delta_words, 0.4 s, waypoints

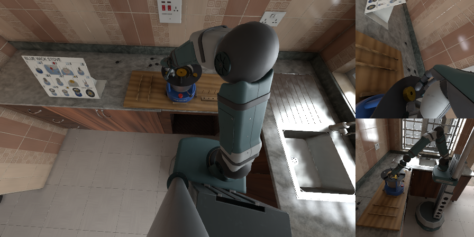R -54 574 554, 15 97 18, -65 -4 76, 18, tips 17 24 107, 17 70 108, 7 44 74. Base. Head 12 67. Camera 832, 0 92 39, 100 0 0

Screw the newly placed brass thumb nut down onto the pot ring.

R left 15 near 12 ccw 1 open 1t500500500i500500499m500500500 B500500500
